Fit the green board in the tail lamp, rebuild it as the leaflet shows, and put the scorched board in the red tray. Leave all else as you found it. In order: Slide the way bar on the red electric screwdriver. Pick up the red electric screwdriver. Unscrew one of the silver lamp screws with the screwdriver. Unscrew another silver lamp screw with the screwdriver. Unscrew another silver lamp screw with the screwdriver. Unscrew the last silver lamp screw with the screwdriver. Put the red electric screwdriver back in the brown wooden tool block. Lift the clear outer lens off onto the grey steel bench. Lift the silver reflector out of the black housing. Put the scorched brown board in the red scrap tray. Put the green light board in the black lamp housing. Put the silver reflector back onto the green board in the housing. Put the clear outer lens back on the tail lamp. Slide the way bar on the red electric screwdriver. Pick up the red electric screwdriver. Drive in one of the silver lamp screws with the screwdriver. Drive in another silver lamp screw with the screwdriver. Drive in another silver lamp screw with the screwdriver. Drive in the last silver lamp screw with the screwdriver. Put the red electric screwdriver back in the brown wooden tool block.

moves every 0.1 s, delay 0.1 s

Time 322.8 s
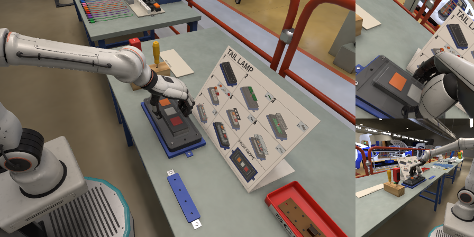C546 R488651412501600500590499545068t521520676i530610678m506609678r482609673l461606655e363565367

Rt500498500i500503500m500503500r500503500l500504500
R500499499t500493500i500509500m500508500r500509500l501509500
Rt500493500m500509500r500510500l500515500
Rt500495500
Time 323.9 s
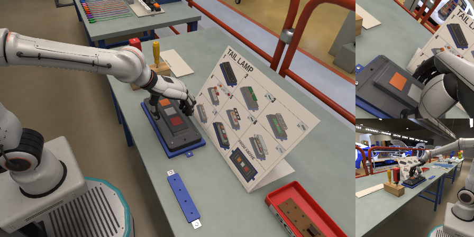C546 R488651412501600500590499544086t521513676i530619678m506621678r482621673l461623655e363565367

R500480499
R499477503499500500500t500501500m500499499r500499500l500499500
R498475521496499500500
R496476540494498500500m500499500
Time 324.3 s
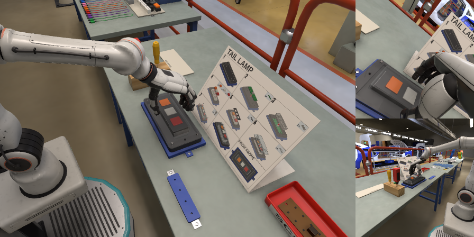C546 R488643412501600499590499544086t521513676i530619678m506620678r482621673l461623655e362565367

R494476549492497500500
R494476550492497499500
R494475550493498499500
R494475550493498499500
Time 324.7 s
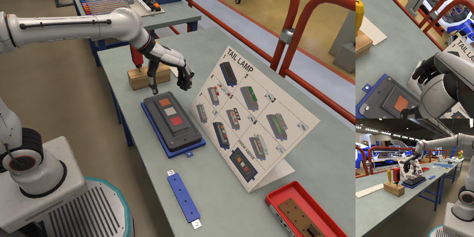C546 R486632431502599488588504547085t521513676i530620678m506619678r482620673l461622655e368565369

R494475550493497499500
R495476549493497500500
R495476549493497500500
R494477548493497500500
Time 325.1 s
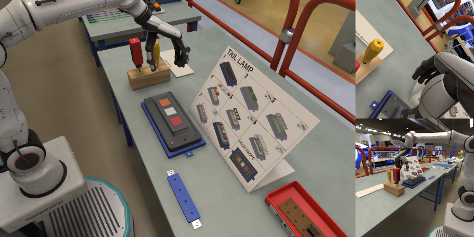C546 R484621453504597476587508549085t521514676i530620678m506619678r482620673l461622655e378567379

R493478549493497499500
R494480548493497499500
R494485542493497500500
R494490536494498500500
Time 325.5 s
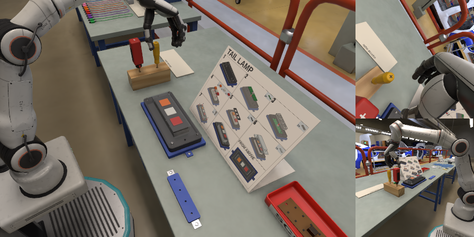C546 R481611474507594466585512550085t521514676i530620678m506619678r482620673l461622655e389573397

R494493533495498500500i500499500
R489503534494498500500
R483517537493498500500
R478529529493498500500
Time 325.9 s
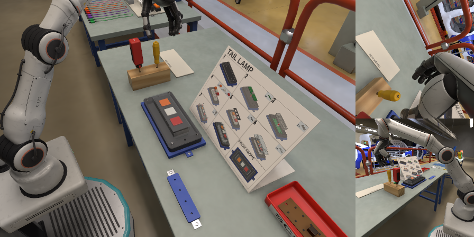C546 R477609490508590458584516551085t521514676i530619678m506619678r482620673l461622655e396586416

R475536514494498500500
R473538503495498500500
R471542500496498500500
R473541498497498500500
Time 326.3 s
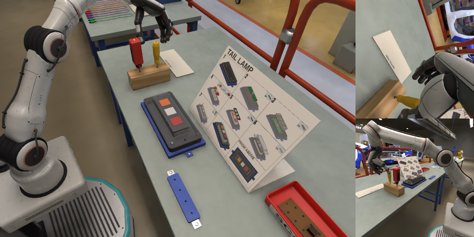C546 R466623498510586450583521551085t521514676i530619678m506619678r482620673l461622655e391587420

R478533497498499500500
R485521497499499500500
R493508498
R498501498
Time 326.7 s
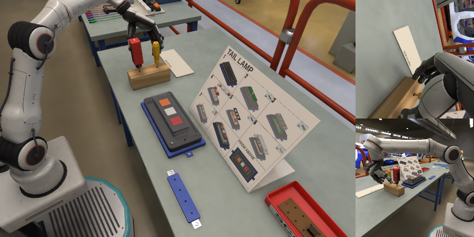C546 R457638497512583446582522552084t521514676i530619678m506619678r482620673l461622655e386582416

hold
hold
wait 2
R500498498
hold
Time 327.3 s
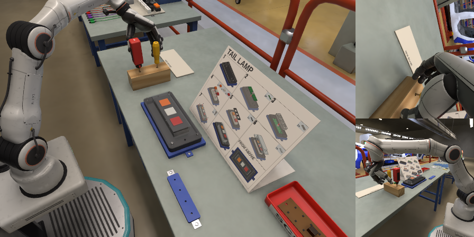C546 R457639497511584446582522552084t521514676i530619678m506619678r482620673l461622655e385581415

hold
hold
R503502494500501500500
R507505489
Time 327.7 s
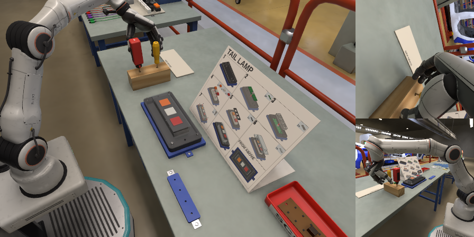C546 R457639497511584446582522552084t521514676i530619678m506619678r482620673l461622655e385581415

R507505488
R504503491
R502502493
R502502493
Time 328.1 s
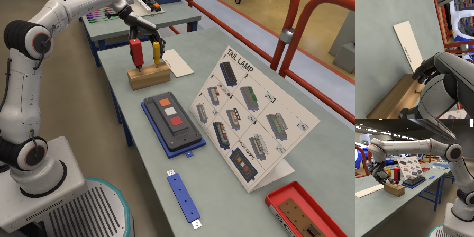C546 R459641493511584446583523551084t522514677i530619678m506619678r482620673l461622655e386580413

R502501493
R501500494
hold
hold
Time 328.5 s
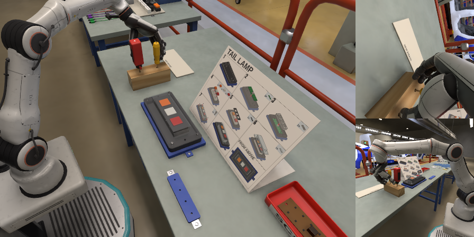C546 R460642491511584446583523551084t523514677i530619678m506619678r482620673l461622655e386579411

Rt497499500
hold
R500498500t496499500
R496495508
R491491515501500500500t497503500i500497500m500497500r500497500l500497500
R482485512506502501500t500509500i500491500m500491500r500492500l500492500
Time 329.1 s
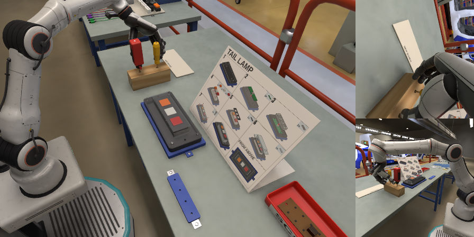C546 R459641494511584446583522551084t520514677i530619678m506619678r482620673l461622655e386579412

R475478504513504501500t501501500i500499500m500499500r500494500l500494500
R474472496517505501500t501506500i500497500m500499500r500494500l500495500
R476470491517505502500t501501500i500498500m500497500r500498500l500498500
R484472484517505502500t501504500i500495500r500495500l500496500
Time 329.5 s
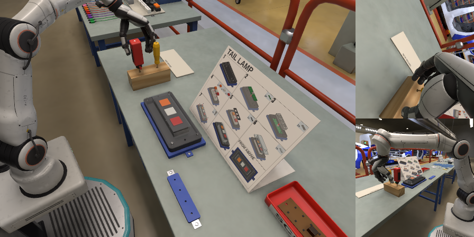C546 R449632496507593463586514550074t521520677i530614678m506615678r482612673l461614655e381575406

R493475476517506502500t500504500i500495500m500495500
R505484466517506503500t500504500i500496500m500496500
R513495461517506502500i500499500m500498500
R516502463514505501500t501510498i500495499m500496499
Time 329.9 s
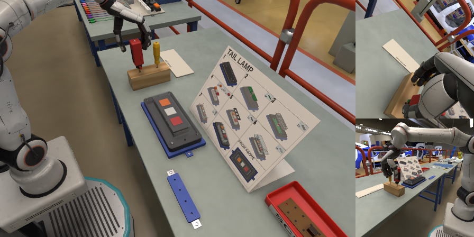C546 R447624486501599487589504545063t521524677i530608678m506609678r482608673l461611655e374567385

R514503470510504501500t500502500i500499500m500499500
R509502482t500507499i500495500m500497499
R503500494501501500500t499496501i500502501m500501500
hold
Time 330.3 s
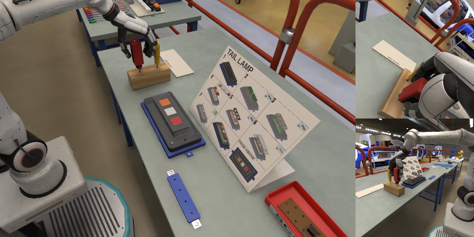C546 R452625476499600500591500541054t522530676i530604678m506606677r482608673l461611655e368565372

hold
R499499497499499499500t500502500i500497500m500498500r500497500l500497500
R498499495499498499500t501505499m500499500r500496500l500495500
Rt501517497i500491498m500496499l500496500
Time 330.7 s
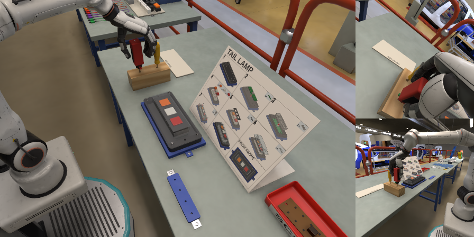C546 R452625476500600499591500542057t521528677i530605678m506606677r482606673l461609655e368565372

Rt500501500i500499499m500497500r500498500
Rt500508499i500495499
R500499499t501516497i500489499m500495500r500494500l500494500
Rt503532491i499481497m500491498
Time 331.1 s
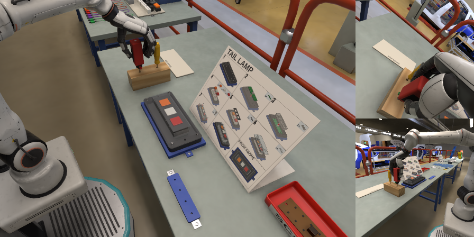C546 R452625475500600499590500543043t522537675i530599677m506603677r482603673l461606655e368565371

Rt503530490i499481495m500491497r500495500
Rt503531490i499477494m500490498r500496500l500497500
Ri499476494r500496500l500496500
R500499499m501489497r500496500l500496500
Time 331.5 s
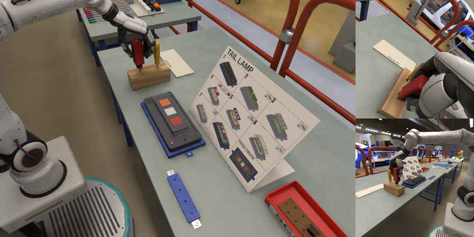C546 R452625475501600499590500543036t521542675i530599678m505600677r482596673l461600655e368565371

Rt504531489
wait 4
R500500499
hold
hold
R499490499
R499480499
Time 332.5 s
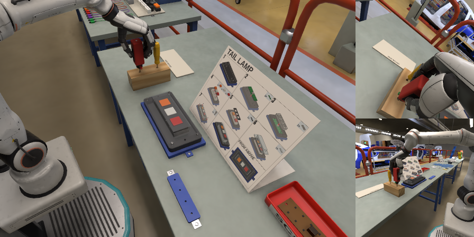C546 R452625475501600499590500543036t522542675i530598678m506599678r482593673l461597655e368565371

R500470500
R500467500
R500466499
R500468497
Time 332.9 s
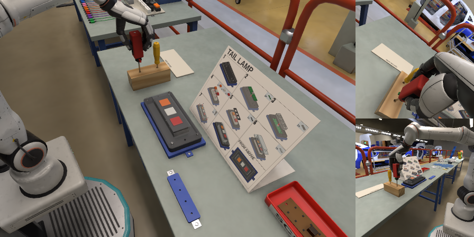C546 R452615476500600499591500542036t522542675i530598678m506599678r482593673l461597655e368565372

R504472486500503500500
R508476474500507500500
R510487462499509500500
R512499456499510501500
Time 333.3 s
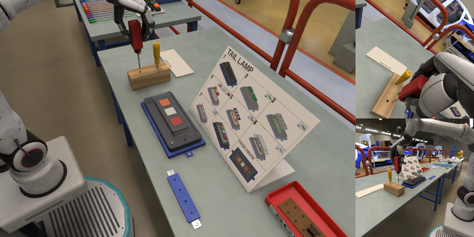C546 R454603470500600499593500538036t522542675i530598678m506599678r482593673l461597655e368565371

R513505454499511501500
R513505453498512500500t503531489i499476493m500490497
R512506454498512500500
R512507457498511500500
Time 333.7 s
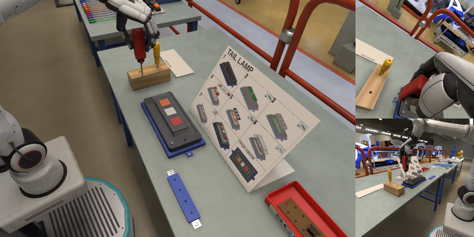C546 R459604451499600498597501522036t522542675i530598678m506599678r482593673l461597655e363565364

R509509467498508500500
R506509478498506500500
R503506489
hold
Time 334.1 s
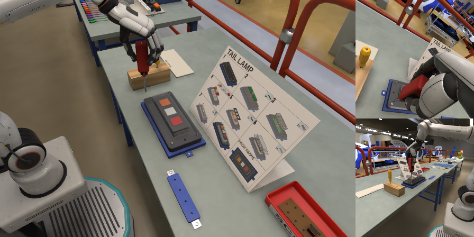C546 R463608436498600498600502509036t522542675i529598678m506599678r482593673l461597655e358566361

hold
hold
hold
R500504499
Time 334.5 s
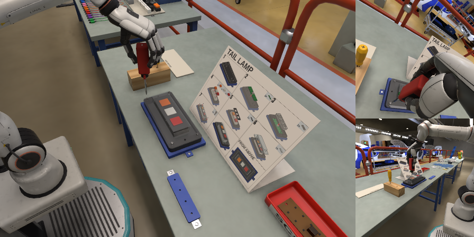C546 R464609436498600496600502509036t522542675i529598678m506599678r482593673l461597655e358566361

R500509499
R500512499
R499511499
R499511500
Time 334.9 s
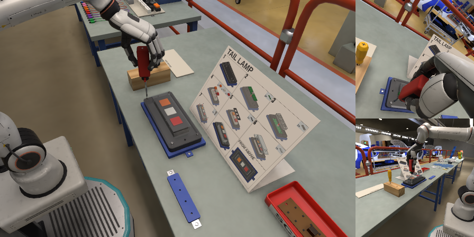C546 R464613436498600496600502509036t522542675i529598678m506599678r482593673l461597655e358566361

R500510500
R500510499
hold
hold
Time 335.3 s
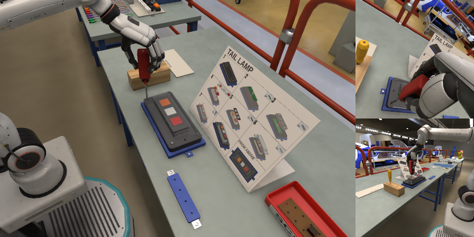C546 R464614436499600497600501509036t521542675i529599678m506600678r482593673l461597655e357566360

Rt504532489i500478494
R500510500
hold
hold
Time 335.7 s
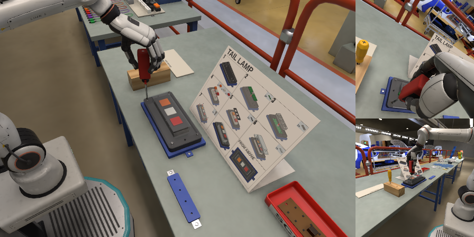C546 R464615436499600497600501509036t521542675i530599678m506600678r482593673l461597655e357566360

hold
R499510499
hold
hold
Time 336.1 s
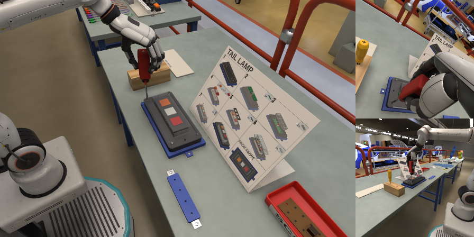C546 R464615435499600497600501509036t521542675i530599678m506600678r482593673l461597655e357566360

R500510500
hold
hold
R499510499
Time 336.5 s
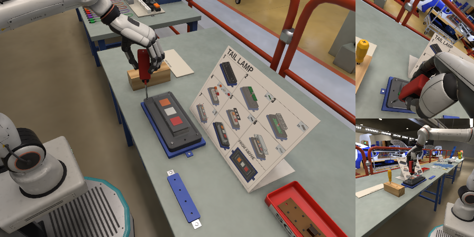C546 R464615436499600497600501509036t521542675i530599678m506600678r482593673l461597655e357566360

hold
R500510500
R500510500
hold
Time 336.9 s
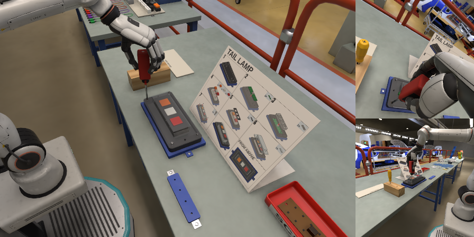C546 R464615436500600497600501509036t521542675i530599678m506600678r482593673l461597655e357566360

R499510499
hold
hold
hold
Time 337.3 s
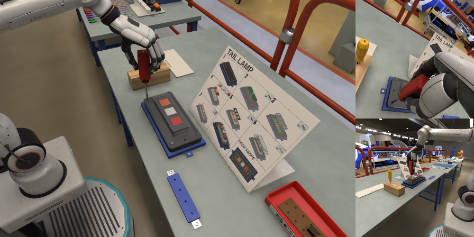C546 R464615435499600497600501509036t521542675i530599678m506600678r482593673l461597655e357566360

hold
hold
R500509500t511532489m500486496
Rt519534489i498485496
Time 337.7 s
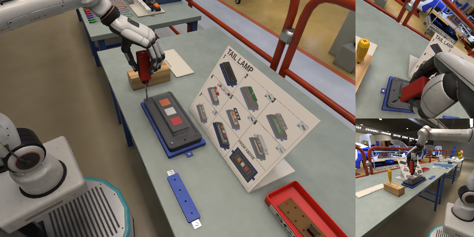C546 R463616435500600497600501510036t509541674i531594677m507602678r482593673l461597655e357566360

Rt521535488i498486496
Rt522535488
hold
Rt524535488
hold
R500508499500502501500t525535488
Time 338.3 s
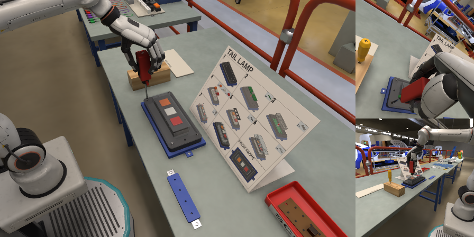C546 R464616436500600497599501511036t510541674i530594677m507602678r482593673l461597655e357566360

R500505500500496501500
R500501500499490501500t526536487m498486496
R500499500499488501500
R500498500500487501500
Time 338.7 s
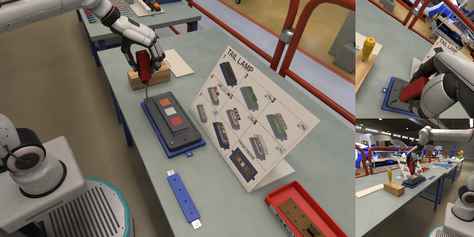C546 R464615435500600496598501521037t515540675i530595678m507601678r482593673l461597655e356566359

R500497500501487500500i498482495m499488497
R500496500501487500500
R499495499500487500500i499480494m500491497
R499495499500487500500t512535487i499479494
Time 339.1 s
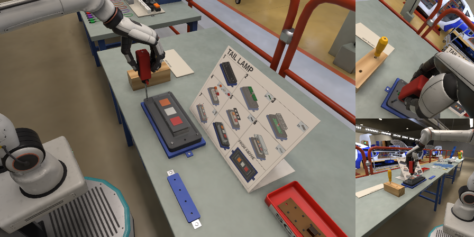C546 R463615436500600496590502544036t524541675i529598678m505599678r482593673l461597655e354566359

R499495500501486500500
R499495499501486500500t506533488i499476494
R499495499501486500500t502532488i500475493
R499497499501486500500
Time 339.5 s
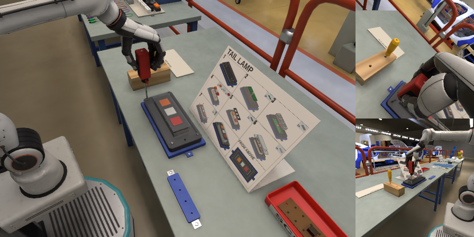C546 R463615436501600495577502563034t532543675i529600679m505596677r482593673l461597655e353566361

R500501499500492501500t498531488m500495498
hold
R500499499t497531489
hold
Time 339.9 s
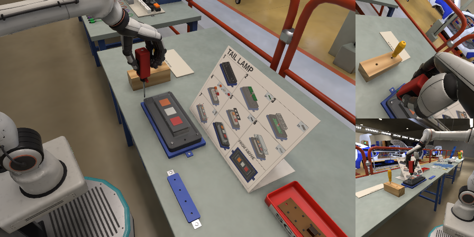C546 R463614436501600496568502573035t531543675i529600679m505597677r482593673l461597655e355566362

R500498499501500500500t497531489m501493498
R500495499
R500490497501501500500
R504482488500504500500
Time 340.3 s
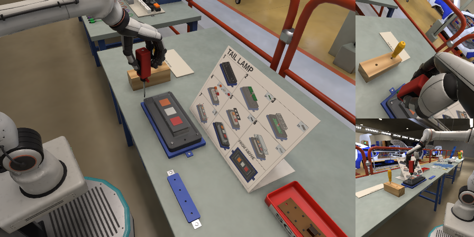C546 R463614436501600497568502573035t527543675i530600679m505599677r482593673l461597655e354566362

R509477477500508499500t499531488
R514483466500512499500
R518493457499514499500
R519499453499516499500
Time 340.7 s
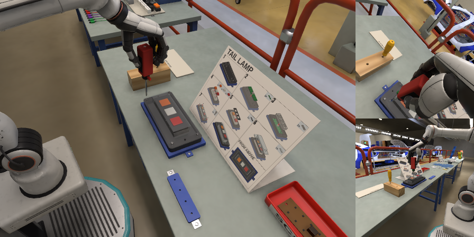C546 R467606426502600497576501565036t525543675i530600679m505599678r482593673l461597655e353566362

R520500453499516499500
R519499453498516498500t500531488m501490497
R519499454498516498500
R519499454498516498500
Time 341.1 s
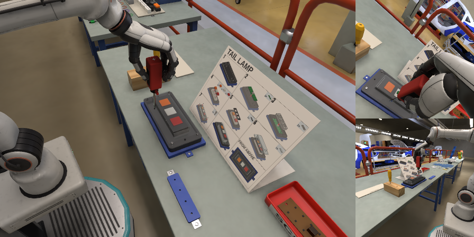C546 R476606406502600496589500545036t524543675i530600679m505600678r482593673l461597655e351566364

R520500453498517498500
R520500453498516498500t500531488i499476493
R519500456498515499500
R514504466498512499500
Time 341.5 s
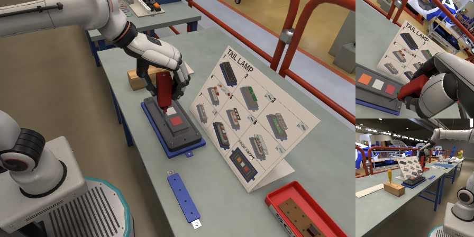C546 R485606386503600495598498522036t523543675i530599678m505600678r482593673l461597655e352566367

R510507477498508499500
R505505488498504499500
hold
hold
